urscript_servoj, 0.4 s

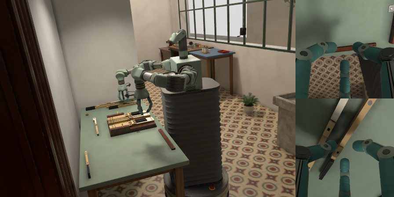R joints 81 58 -87 82 -126 102 73, 524 -426 72, 0 0 -100, -17 99 0, 32, tips 0 -24 147, 21 12 146, -21 12 147. L joints 114 69 -102 126 -115 115 -40, 370 331 221, 0 0 -100, 52 -85 0, 31, tips 0 24 147, 20 -12 147, -21 -12 147. Torso joints 350. Base. Camera 395 1760 771, -4 -95 -31, -99 8 -12
servoj([1.4067, 1.0175, -1.5163, 1.4337, -2.1927, 1.7729, 1.2709]) # right
rq_move(198) # right
set_thumb([0.000, -0.024, 0.147]) # right
set_index([0.021, 0.012, 0.146]) # right
set_middle([-0.021, 0.012, 0.147]) # right
servoj([1.9892, 1.1990, -1.7730, 2.1948, -2.0061, 2.0034, -0.7003]) # left
rq_move(199) # left
set_thumb([0.000, 0.024, 0.147]) # left
set_index([0.020, -0.012, 0.147]) # left
set_middle([-0.021, -0.012, 0.147]) # left
set_torso([0.350])
set_base([0.000, 0.000, 0.0000])

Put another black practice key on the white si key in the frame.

servoj([1.3197, 0.9887, -1.5010, 1.4103, -2.1952, 1.6883, 1.3254]) # right
rq_move(199) # right
set_index([0.020, 0.012, 0.147]) # right
set_middle([-0.020, -0.012, 0.147]) # left
set_base([0.000, 0.000, -0.0001])
